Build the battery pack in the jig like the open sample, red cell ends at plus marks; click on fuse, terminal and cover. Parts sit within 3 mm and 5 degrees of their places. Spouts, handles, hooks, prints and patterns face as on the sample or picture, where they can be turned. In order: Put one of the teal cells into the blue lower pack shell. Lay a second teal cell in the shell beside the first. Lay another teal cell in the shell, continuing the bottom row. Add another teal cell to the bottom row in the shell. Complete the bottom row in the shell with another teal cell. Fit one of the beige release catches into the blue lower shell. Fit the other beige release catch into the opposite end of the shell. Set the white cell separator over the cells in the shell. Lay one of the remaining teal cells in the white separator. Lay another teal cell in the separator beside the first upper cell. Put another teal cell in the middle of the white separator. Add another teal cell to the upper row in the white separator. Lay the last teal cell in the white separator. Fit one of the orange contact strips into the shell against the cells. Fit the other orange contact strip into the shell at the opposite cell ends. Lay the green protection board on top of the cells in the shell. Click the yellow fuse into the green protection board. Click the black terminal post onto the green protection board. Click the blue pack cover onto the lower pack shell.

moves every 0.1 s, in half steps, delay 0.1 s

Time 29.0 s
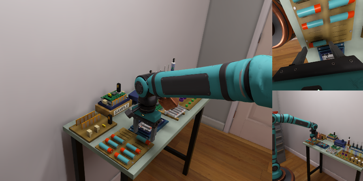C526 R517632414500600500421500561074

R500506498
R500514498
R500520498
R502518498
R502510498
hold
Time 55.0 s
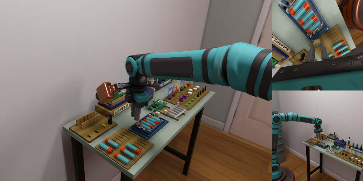C526 R510620428499600500561500421019

R534548504500444498500
R514544501500474498500
R502528498
hold
hold
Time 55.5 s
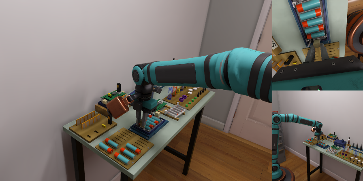C526 R514628429500600500579500439019

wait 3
R500498496
hold
hold
R500496498
hold
hold
R498500498
R498504496502500502500
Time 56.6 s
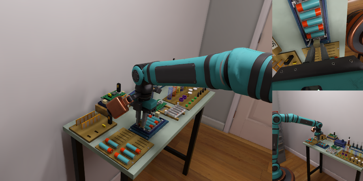C526 R514628429500600500579500439019

R498508496
R500510496
R500514498
R500516500
R500514498
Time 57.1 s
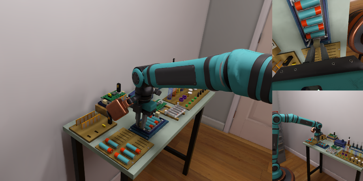C526 R514631428499600500579501439019

R500510498
R500506498
hold
hold
hold
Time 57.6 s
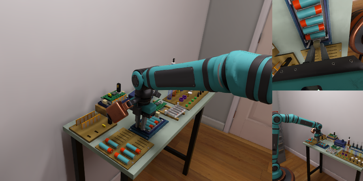C526 R514632428499600500579501439019

R502498498500500500540
R502498498500500500540
R500498498500500500540
R500496498500500500528
hold
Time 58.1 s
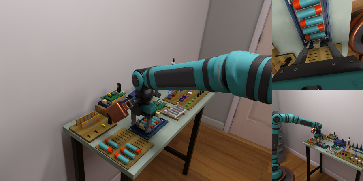C526 R514633428499600500579501439079

hold
hold
R500486498
R500464498
R508436505
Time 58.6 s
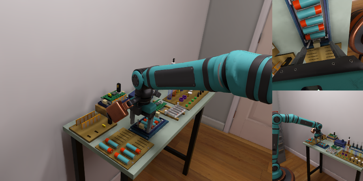C526 R514631428499600500579501439079

R517412513
R541420537500502500500
R568450563500504500500
R590488585
R600512591500504498500
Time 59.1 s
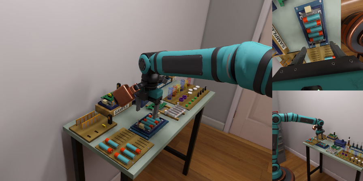C526 R524618438499600500578501438079

R602520592500504498500
R602528592502506498500
R602532592
R602532592502506500500
R600534589
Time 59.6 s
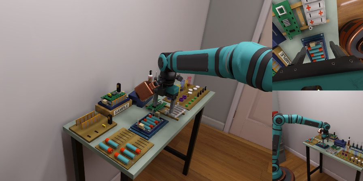C526 R545624458499600500576501435079

R596536589500506498500
R583536576
R564536559
R540526535
R519514515
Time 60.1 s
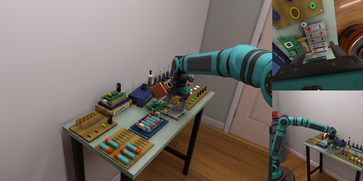C526 R562632473499600499575500433079

R506502502502502500500
hold
hold
R500500498
R500508498
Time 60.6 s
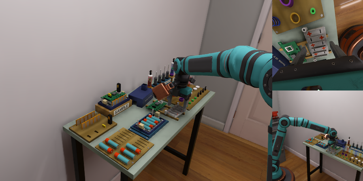C526 R562633474499600500574501433079

R500518496
R500522496
R500520496
R500512498
hold
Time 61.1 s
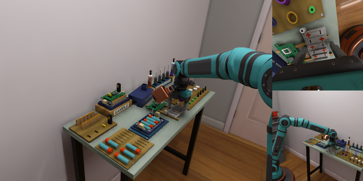C526 R563637474499600500574501433079

hold
hold
R500496498500500498487
hold
hold
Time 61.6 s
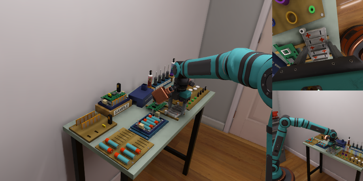C526 R563637474500600500574500433068

hold
R498494498
R496478496
R491460489
R470440472500498500500
R445432452500496502500
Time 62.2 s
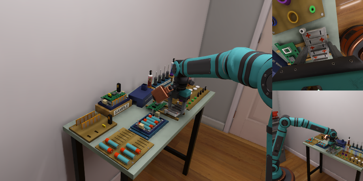C526 R562634473500600500574500433068

R421440434500494502500
R407454421500494500500
R402472417500494500500
R400480415500494500500
R400488415500494502500
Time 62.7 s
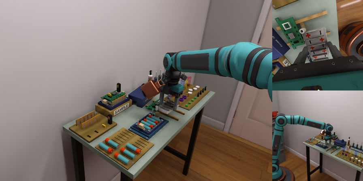C526 R544624459500600500577500436068

R404492419500494502500
R421502432
R442508450500496500500
R468508472
hold
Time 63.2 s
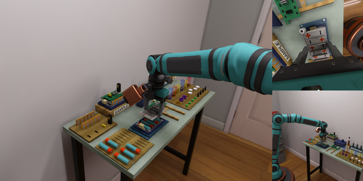C526 R527624444500600500579500439068

hold
hold
R500500498500500502500
R500504498
R500510498
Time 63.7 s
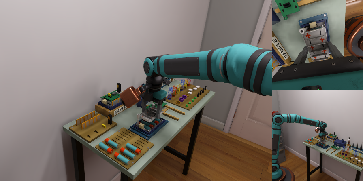C526 R526625444499600500579501439068

R500514498
R500520498
R500526498
R500530498
R500530496
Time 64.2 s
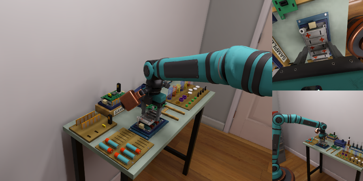C526 R526630444499600500579501439068

R500524496
R500516498
hold
hold
hold
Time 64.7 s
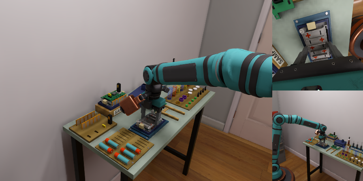C526 R526634444499600500579501439068

hold
R500498498500500500512
hold
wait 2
R500488496
R500470496
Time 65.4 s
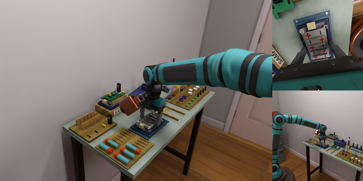C526 R525634444499600500579501439080

R487460485
R461460463
R432472439
R415482422
R410490415
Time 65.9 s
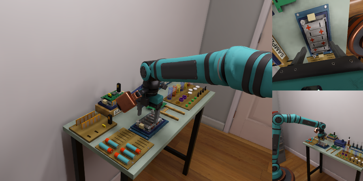C526 R518627437500600500579500439080

R408494413
R408498413
R408502413
R410506415
R412512417
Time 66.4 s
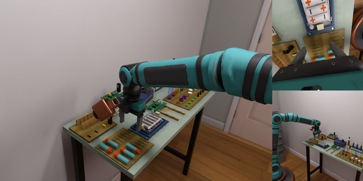C526 R498627419500600500579500439080

R425518428
R446524446
R468522468
R485514485
hold
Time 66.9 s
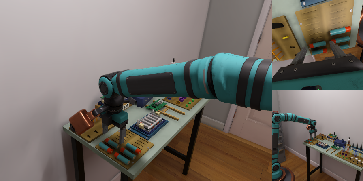C526 R485631407500600500579500439080

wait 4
R502498500
hold
hold
R502510500500502500500
R502520498
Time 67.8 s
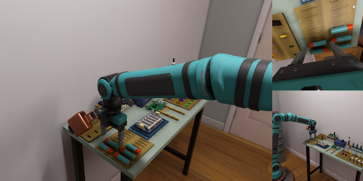C526 R485632406499600500579501439080

R502526498
R502520498
R502512500500500500500
hold
hold
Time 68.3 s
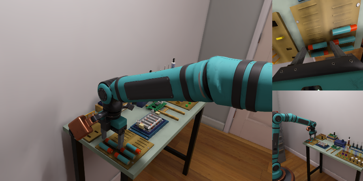C526 R485637406500600500579500438080

hold
hold
R500496498500500500481
hold
hold
hold
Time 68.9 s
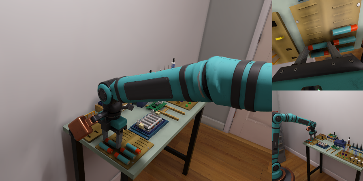C526 R485637406500600500579500438063

R502488500
R504470500500500500497
R517448513
R534430531
R556428552
R573440569
